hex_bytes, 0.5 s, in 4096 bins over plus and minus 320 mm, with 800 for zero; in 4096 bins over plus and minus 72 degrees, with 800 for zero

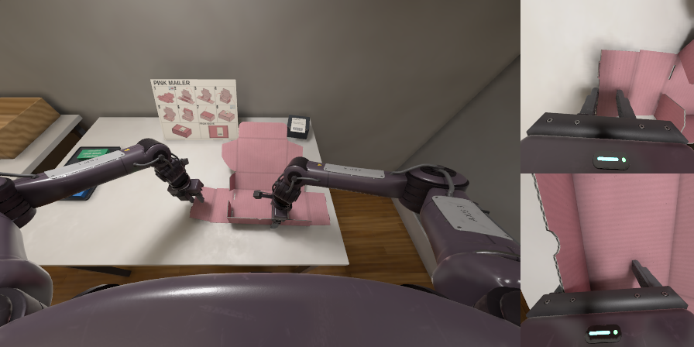R 56 675 279, -15 99 3, 4 -3 100, 90. L -261 647 331, 12 99 0, 99 -12 -2, 33. Base. Head 0 54. Camera 690, 0 81 58, 100 0 0

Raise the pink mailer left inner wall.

7FC8007FF8008008002EA8028FD7C47FD7F5803BA28008007FF800800
